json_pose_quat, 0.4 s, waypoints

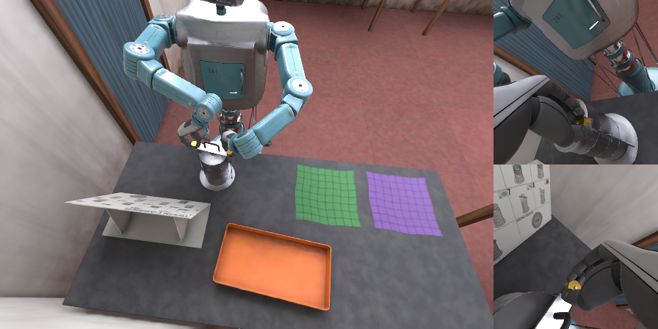R 481 -68 232, 1 9 -100, -7 -99 -9, 15, tips 15 32 124, 21 59 124, 4 64 125. L 495 83 232, -2 -12 -99, 79 61 -8, 16, tips 16 -31 124, 21 -61 125, 4 -63 125. Base. Camera 988 185 965, -51 -4 -86, -10 99 2
{"right": {"position": [0.481, -0.068, 0.232], "rotation": [0.047, -0.998, 0.033, -0.004], "gripper": 0.015, "thumb": [0.015, 0.032, 0.124], "index": [0.021, 0.059, 0.124], "middle": [0.004, 0.064, 0.125]}, "left": {"position": [0.495, 0.083, 0.232], "rotation": [0.018, 0.436, 0.898, -0.055], "gripper": 0.016, "thumb": [0.016, -0.031, 0.124], "index": [0.021, -0.061, 0.125], "middle": [0.004, -0.063, 0.125]}, "base": [0.000, 0.000, 0.000]}

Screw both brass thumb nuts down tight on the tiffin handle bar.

{"right": {"position": [0.481, -0.067, 0.232], "rotation": [0.050, -0.998, 0.030, -0.005], "gripper": 0.001, "thumb": [0.016, 0.038, 0.122], "index": [0.021, 0.056, 0.123], "middle": [0.004, 0.060, 0.123]}, "left": {"position": [0.495, 0.083, 0.233], "rotation": [0.018, 0.437, 0.898, -0.051], "gripper": 0.001, "thumb": [0.016, -0.038, 0.122], "index": [0.021, -0.056, 0.124], "middle": [0.004, -0.060, 0.124]}}
